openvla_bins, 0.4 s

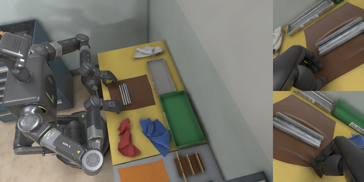R -130 105 1139, 4 38 93, 98 -21 4, 0, tips 12 45 124, 21 45 124, 3 53 126, -13 47 122, -28 49 109. L -177 -40 1230, 14 59 80, -96 29 -5, 21, tips 15 -28 124, 21 -64 125, 4 -65 125, -12 -65 122, -28 -67 109. Base. Camera 1037, -6 -51 -86

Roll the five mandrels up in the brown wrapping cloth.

128 128 128 128 128 128 0 128 128 128 128 128 128 128 128 128 128 128 128 128 128 128 131 128 128 128 128 128 23 128 127 128 128 132 128 128 132 128 128 132 128 128 132 128 128 128 128
